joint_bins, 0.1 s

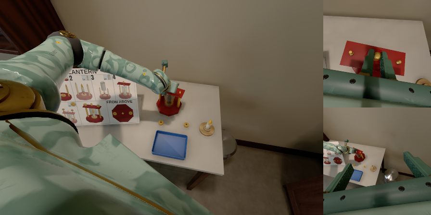R joints 86 67 -30 130 -106 92 -10, 374 -202 1448, 62 60 -50, 74 -67 11, 110. L joints 73 54 -106 102 37 -64 -69, 536 321 968, 67 15 -73, 21 -98 0, 15. Torso joints 459. Base. Head 37 53. Camera 91 44 1488, 48 36 -80, 60 -80 0

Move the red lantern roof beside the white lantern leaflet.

128 128 128 128 128 128 128 255 131 130 129 133 133 123 127 0 128 128 128 128 128 128
